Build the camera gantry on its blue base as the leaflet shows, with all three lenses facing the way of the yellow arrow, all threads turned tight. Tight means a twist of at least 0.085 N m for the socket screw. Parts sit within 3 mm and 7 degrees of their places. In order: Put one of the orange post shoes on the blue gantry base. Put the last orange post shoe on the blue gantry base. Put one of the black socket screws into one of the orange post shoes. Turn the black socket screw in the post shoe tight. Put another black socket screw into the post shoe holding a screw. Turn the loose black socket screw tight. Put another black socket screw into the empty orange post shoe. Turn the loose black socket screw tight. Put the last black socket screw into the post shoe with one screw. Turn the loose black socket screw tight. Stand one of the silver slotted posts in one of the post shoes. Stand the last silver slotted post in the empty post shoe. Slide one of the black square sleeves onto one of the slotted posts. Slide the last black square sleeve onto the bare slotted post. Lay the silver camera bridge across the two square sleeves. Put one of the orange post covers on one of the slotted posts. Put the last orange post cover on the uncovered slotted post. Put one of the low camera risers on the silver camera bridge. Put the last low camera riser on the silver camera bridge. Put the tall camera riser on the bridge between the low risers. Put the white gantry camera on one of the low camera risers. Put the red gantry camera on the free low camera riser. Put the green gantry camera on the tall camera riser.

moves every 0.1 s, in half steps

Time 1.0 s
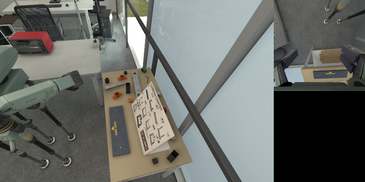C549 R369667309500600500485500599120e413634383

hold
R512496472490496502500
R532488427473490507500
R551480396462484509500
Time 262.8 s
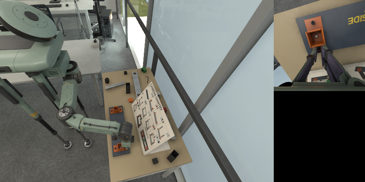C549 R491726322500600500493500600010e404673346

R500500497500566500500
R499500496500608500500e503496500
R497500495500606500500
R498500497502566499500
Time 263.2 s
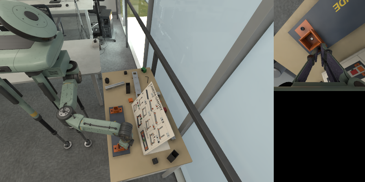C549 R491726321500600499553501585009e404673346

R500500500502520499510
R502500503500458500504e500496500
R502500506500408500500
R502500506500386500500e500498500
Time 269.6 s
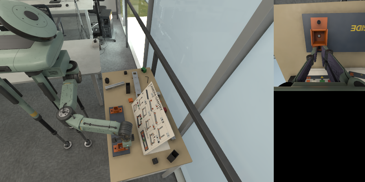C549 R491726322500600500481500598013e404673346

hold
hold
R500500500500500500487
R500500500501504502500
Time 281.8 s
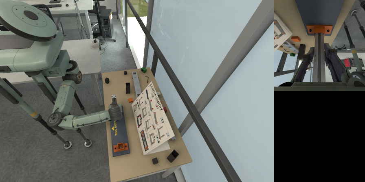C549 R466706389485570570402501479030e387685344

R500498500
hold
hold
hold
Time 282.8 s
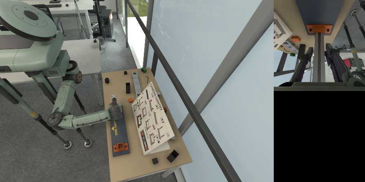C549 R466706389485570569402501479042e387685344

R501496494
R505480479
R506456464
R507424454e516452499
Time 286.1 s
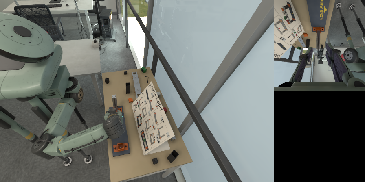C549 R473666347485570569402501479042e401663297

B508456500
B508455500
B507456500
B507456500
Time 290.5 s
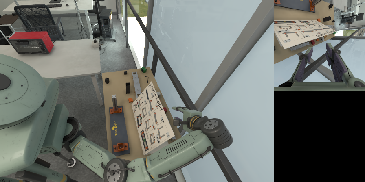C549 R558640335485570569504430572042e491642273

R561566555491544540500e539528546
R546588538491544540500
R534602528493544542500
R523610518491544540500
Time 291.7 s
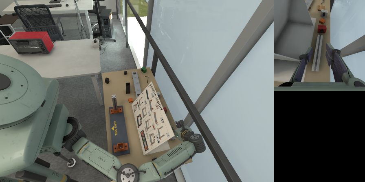C549 R571708348485570570595491529042e498670270

R499578498495518518500e499532496
R500542500497510510500
R500514500
hold
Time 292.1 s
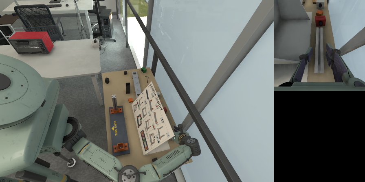C549 R571719348485570569598501520042e498675270

hold
hold
hold
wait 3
R497516517
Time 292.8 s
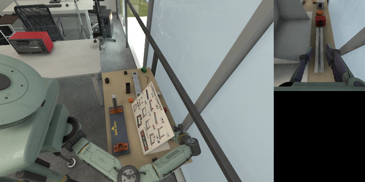C549 R571719348485571569598500521042e498674270

R494532533
R494536536
R497528527
R497520519
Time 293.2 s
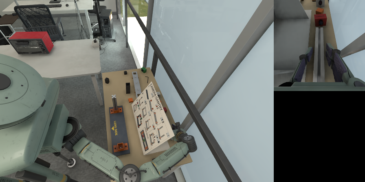C549 R570725355485571569598500521042e499678272

R496514515
R497510510
R500506503500502500479
hold
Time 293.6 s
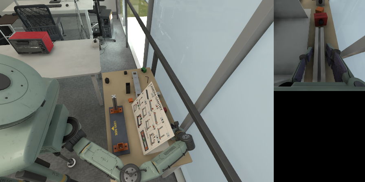C549 R570728357485571569598500521042e499679272

R500500500
hold
hold
hold
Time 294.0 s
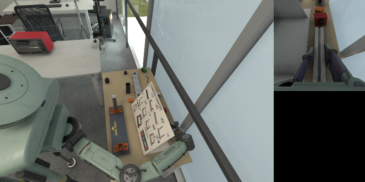C549 R570728357486571569598500520030e499679272

hold
hold
R500496500
R500474500e500480500
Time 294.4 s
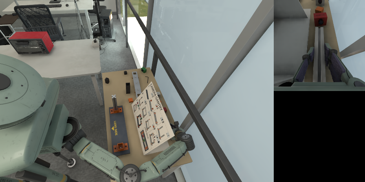C549 R570727357486571569598500520030e499679272

R500444500500498497500e498466497
R499410498502490489500e500456497
R499384498505482482500e498448501
R499376496504476478500e500448507
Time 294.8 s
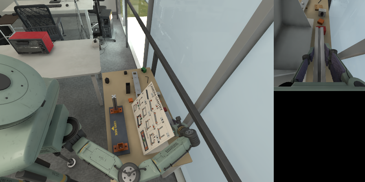C549 R570706356486571569595490529030e498670271

R499374496505470472500e502450513
R499380491507468471500e500454514
R499378488507468468500e501454516
R497380485506466467500e501454519
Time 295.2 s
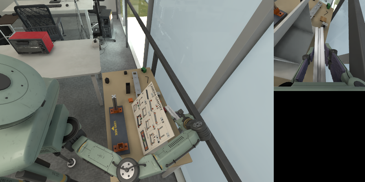C549 R569680354486571569581467549030e498659274

R493380480508464465500e500452522
R493390473508464465500e498456521
R492390464506462464500e495454521
R482402454506462464500e491458511
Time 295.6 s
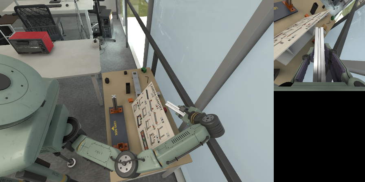C549 R568655348486571569552446566030e498649279

R473408441507462461500
R455434429507462461500
R438462429508460463500
R421482436508460463500e452518414
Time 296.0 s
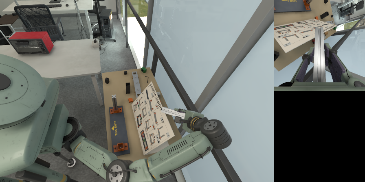C549 R559643334487571569518433572030e492645270

R406494446506460464500e442528411
R395500451507458461500e441536412
R396502453508458463500e443540425
R397502455508458463500e447546435
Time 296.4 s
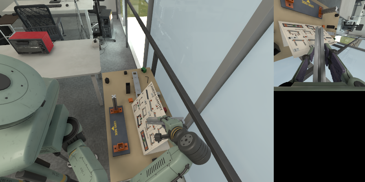C549 R535642322487571569471430566030e479652251

R397500455508458463500e449548445
R395500454508458463500e451552451
R395502454506458464500e456554458
R394504464506460464500e458556464
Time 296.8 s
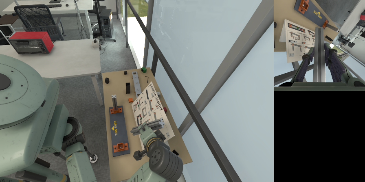C549 R512642311487571569434442547030e468663240

R392510478508460465500e461558471
R396530497508460465500e470572477
R405554515508460465500
R424580524508460465500
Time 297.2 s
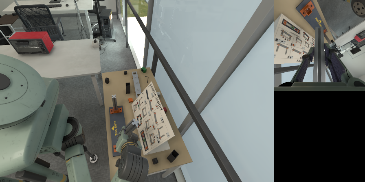C549 R491651311487571569410462522030e461679235

R442600526506462467500e474606498
R462612522507464468500e451594496
R474616516507468471500e439588496
R481620511507470471500e423578495
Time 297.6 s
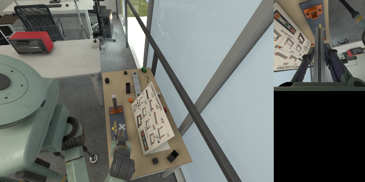C549 R483676315486571569401485495030e452700234

R489620508505472472500e421570499
R493600505502478479500e433552503
R497578502501484484500e445530502
R497544500501490492500e466512500
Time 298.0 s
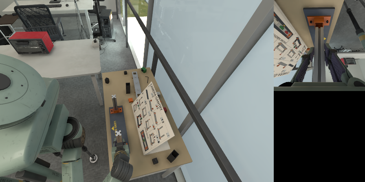C549 R482696316485571569402500480030e437712234

hold
hold
hold
hold
R502502496
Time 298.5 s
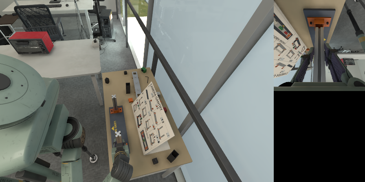C549 R481696316485571569402500479030e435712234

R504506495
R502508496500502500500
R500510500
R500510500
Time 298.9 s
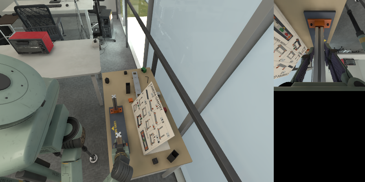C549 R482698316486571569402500480030e434714235

R500510500
R500510500e489500498
R500510500e484492494
R500510500e483488493
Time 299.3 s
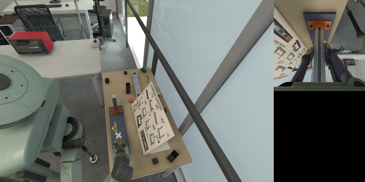C549 R482700316485571569402500480030e432714235

R499510498e484490494
R499510498e489498498
R500510500e494504502
R500510500
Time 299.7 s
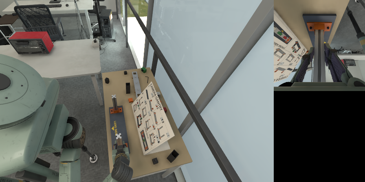C549 R482703316486571569402500480030e430714234

R500510500
R500510500
R500510500
R500510500
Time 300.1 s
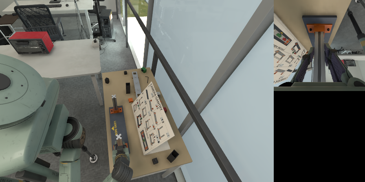C549 R482705316486571569402500480030e429716235

R502508499
R502506499
R500496500
hold
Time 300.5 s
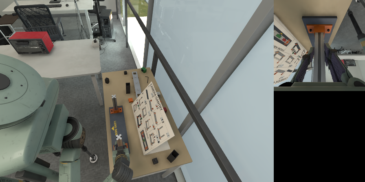C549 R482706316486570570402500480030e429716235

hold
hold
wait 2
R500498500500500500512
hold
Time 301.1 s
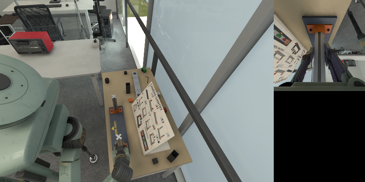C549 R482705316486571569402500480031e429716235

hold
hold
hold
hold
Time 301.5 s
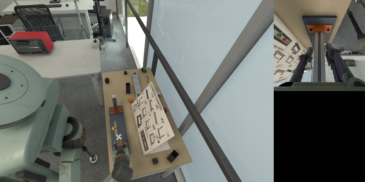C549 R482705316486571569402500480042e429716235

R502490489
R505472472
R523458457498506501500
R555454449496516501500e517444479
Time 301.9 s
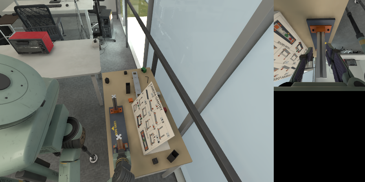C549 R486698309488571569401499483042e430712233

R583464452491528501500e522440480
R604484464487542502500e527446486
R617496472488552501518e525454490
R619502475490558500500e521460492
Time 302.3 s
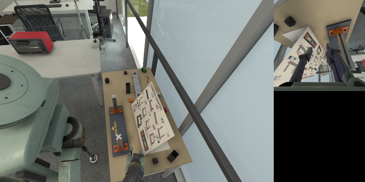C549 R509695301508577564401498515046e436699230

R615504476493560500500e519466496
R615504476494562499500e523472498
R616502475498562497500e524472500
R619504475501558494500e531474503
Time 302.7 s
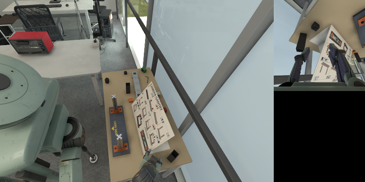C549 R534695296534578552418498557060e442692229

R610506476501548494500
R589508481501536494500
R561508486501524494500
R527506493502512496500
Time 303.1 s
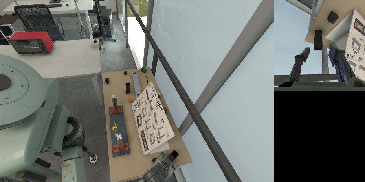C549 R551697293547577543432500574060e449690231

R507502500500504497500
hold
R500502500
hold
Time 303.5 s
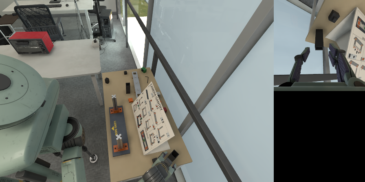C549 R551697293548577543433500574060e449690231

hold
R499502498
hold
hold
hold
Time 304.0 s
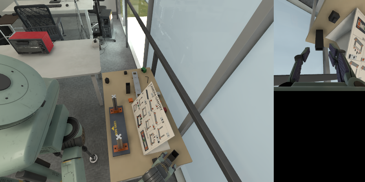C549 R551697293548576543433500574060e449690231

R510516508
R519532516e512508506
R524538520
R523534518
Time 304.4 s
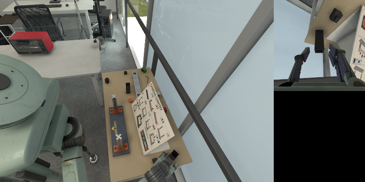C549 R555703296548577543433500574060e451692232

R520532518
R520532518
R518528515
R518528515
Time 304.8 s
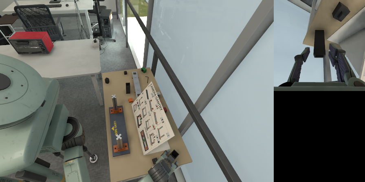C549 R559710299548577543433500574060e455696234

R515526514
R514522512
R512518511e511500505
R510516508500500500469
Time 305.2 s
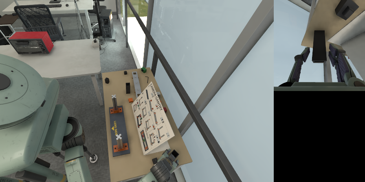C549 R562715302548577543433500574060e457697236

R505508504
R501502502
hold
hold
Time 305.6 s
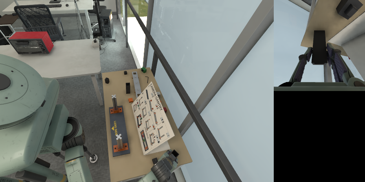C549 R563716303548576543433500574039e458698236

hold
hold
hold
R500496500
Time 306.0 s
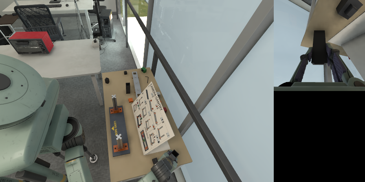C549 R563716303548576543433500574038e458698236

R496474498498498501500
R488448494498494501500
R461426479497486502500
R430420463495476503500e465460478
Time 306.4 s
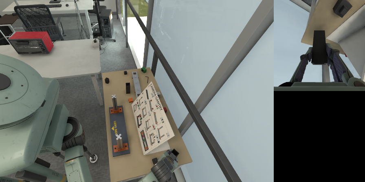C549 R559706301545578544429501571038e457693235

R409422461495468503500e454464476
R399428468496464505500e455472481
R396434477496462505500e460476484
R392434485498460504500e464478486
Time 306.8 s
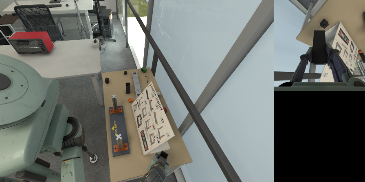C549 R541692294533580550416501554038e447686230

R391434498498458504500e474480491
R392436510500456503500e481478494
R394436523502456503500e488478496
R396436533502458503500e499480498
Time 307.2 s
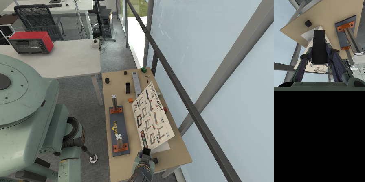C549 R514676294514581557403501522038e442682228

R397436548504458502500e506478501
R401440557507460503500e511478502
R404444569507462503500e518476505
R413454578508466501500e523478506
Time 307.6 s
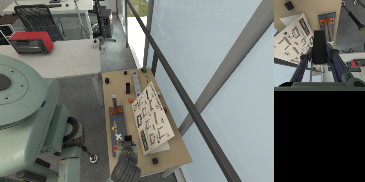C549 R492662306496579561400500494038e443676228

R432482570507474503500e521494505
R453506555506482501500e518510505
R477510530506490501500e510512503
R492504510e503506500
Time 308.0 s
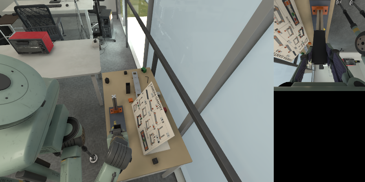C549 R482661317487577562402500480038e447676229

Re501502502
hold
hold
R498502501
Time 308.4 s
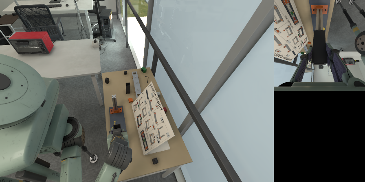C549 R482661317487577563402500480038e447677229

R498506501500502500500
R500508500
R500508500
R500510500
